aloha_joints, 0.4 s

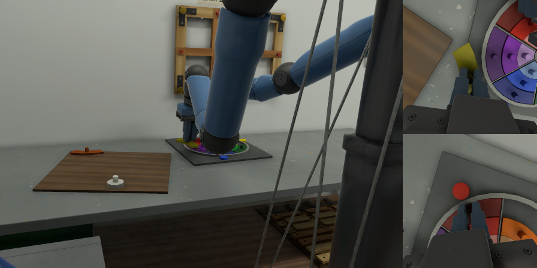R joints -26 51 35 3 -63 -8, 706 103 39, 32 21 -92, 54 -84 0, 10. L joints -7 18 101 -3 -107 13, 563 163 78, 21 2 -98, 11 -99 0, 10. Torso joints 676. Base. Camera -574 552 409, 90 -35 -26, -35 -94 4
[-0.130, 0.309, 1.767, -0.051, -1.872, 0.226, 0.11, -0.456, 0.883, 0.607, 0.052, -1.099, -0.131, 0.11, 0.676, 0.000, 0.000, 0.000]

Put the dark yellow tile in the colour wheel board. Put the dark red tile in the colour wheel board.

[-0.131, 0.309, 1.767, -0.051, -1.873, 0.226, 0.00, -0.456, 0.878, 0.619, 0.052, -1.106, -0.131, 0.22, 0.676, 0.000, 0.000, 0.000]
